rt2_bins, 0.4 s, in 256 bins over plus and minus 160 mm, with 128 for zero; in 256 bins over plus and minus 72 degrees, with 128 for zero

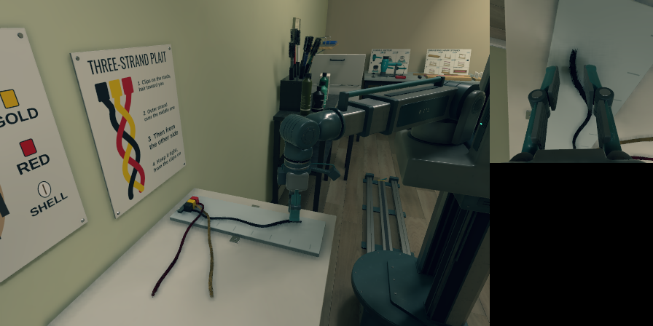R 428 439 825, 0 0 -100, -30 95 0, 28. Base. Camera 314 1060 1271, 34 -83 -43, -93 -37 -2

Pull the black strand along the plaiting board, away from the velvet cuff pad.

0 128 130 124 128 128 139 181 128 128 128
